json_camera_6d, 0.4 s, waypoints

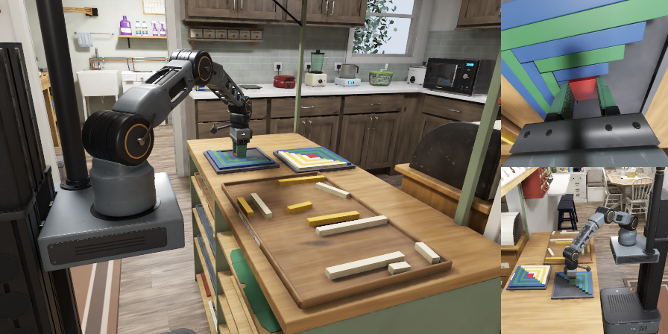R -44 -58 1290, -3 94 34, -33 -33 88, 39. Base. Camera 435, 2 -94 -35
{"arm": {"position": [-0.044, -0.058, 1.290], "rotation": [-0.942, 0.093, -0.323, -0.335, -0.332, 0.882], "gripper": 0.039}, "base": [0.000, 0.000, 0.000]}

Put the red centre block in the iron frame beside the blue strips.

{"arm": {"position": [-0.044, -0.057, 1.290], "rotation": [-0.942, 0.093, -0.323, -0.335, -0.333, 0.881], "gripper": 0.054}, "base": [0.000, 0.000, 0.000]}
